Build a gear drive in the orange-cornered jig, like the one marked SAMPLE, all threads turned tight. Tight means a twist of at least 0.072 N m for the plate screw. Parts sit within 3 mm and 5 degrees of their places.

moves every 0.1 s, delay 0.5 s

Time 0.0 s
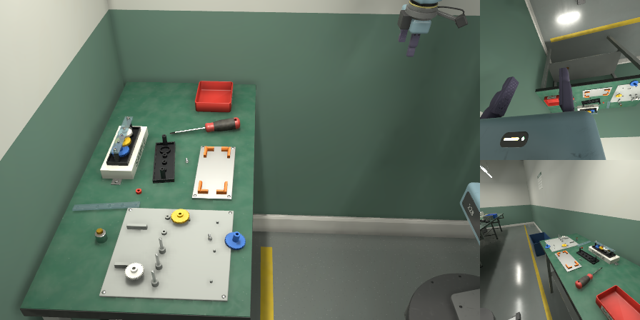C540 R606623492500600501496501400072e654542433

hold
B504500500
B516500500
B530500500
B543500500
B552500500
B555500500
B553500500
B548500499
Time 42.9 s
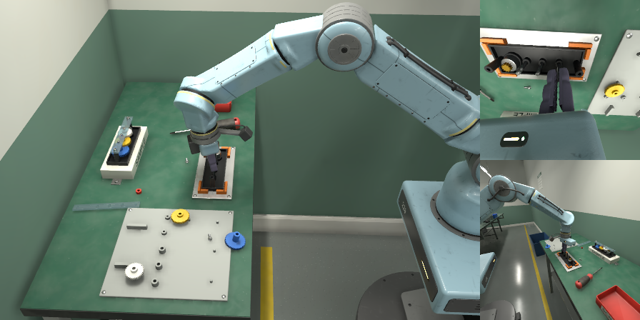C540 R485675445513599503522500402004e548584430

hold
R500501500501500500510
R500501500500500500508
hold
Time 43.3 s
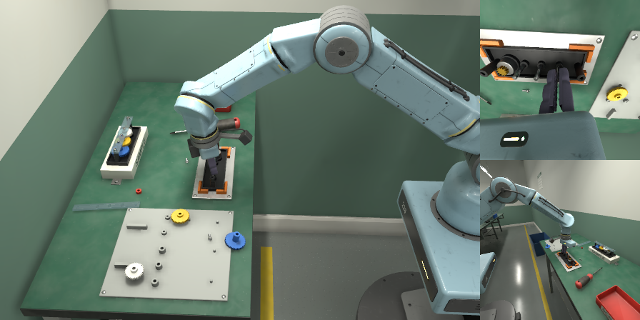C540 R485677445513599503522500403004e547585430

R500500500500500500500
R500499499
R500499499
R500499499
hold
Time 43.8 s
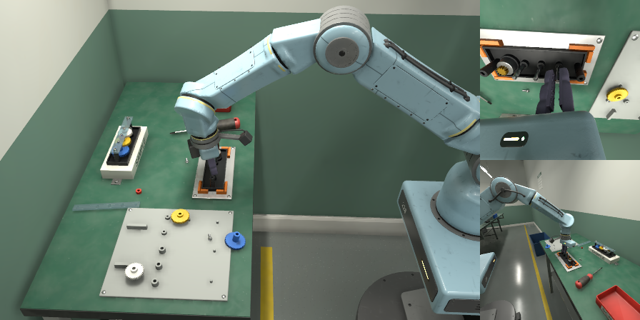C540 R485678445513599503522500403014e547585430

hold
hold
R500494500
R501488500
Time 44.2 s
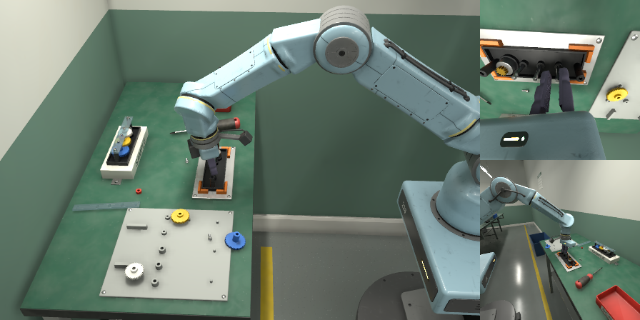C540 R485677444513599503522500403014e547585430

R502481497500503501500
R503478491499507501500
R506483477497517503500
R509494465496527505509
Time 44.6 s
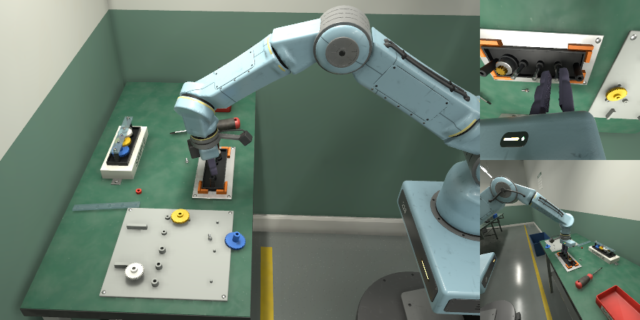C540 R485676444513599503522500403014e547585429

R512502454496535506500
R513507450497540507500
R514509448498543508500
R514508449499542509500
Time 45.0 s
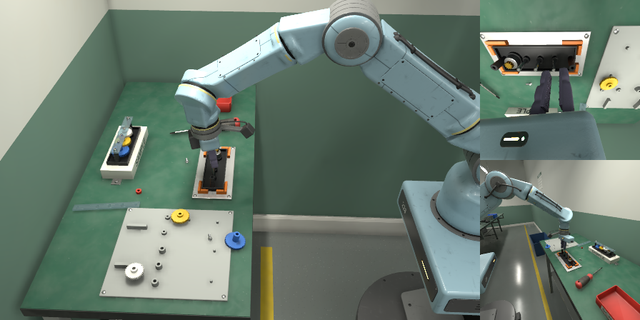C540 R487668439511599500509499400014e551579427

R513508451500540509500
R512508457501536507500
R509506468501528505500
R505504481501517503500
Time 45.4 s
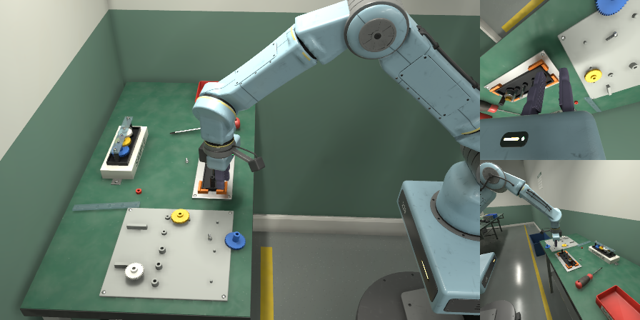C540 R492671418497600493454492412023e558570414

R502502491501509502500
R501501497
hold
hold
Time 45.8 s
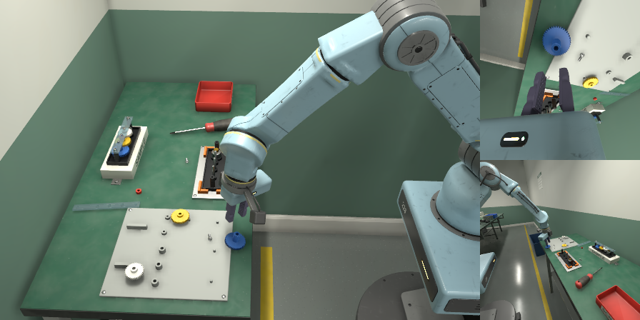C540 R497674400483599498419485444023e563567399

R500505498
R500510497
R499515497500500499500
R499517498
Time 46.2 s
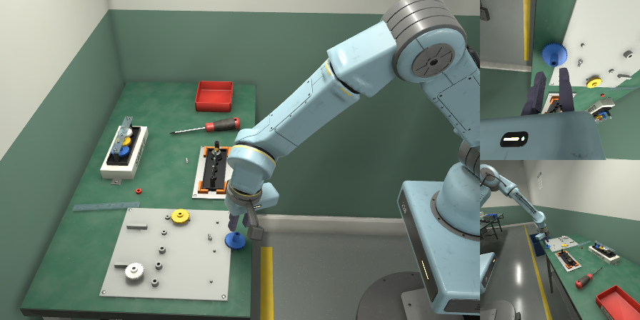C540 R498674397481598501413483453023e565567391

R499514499
R500508500
hold
hold
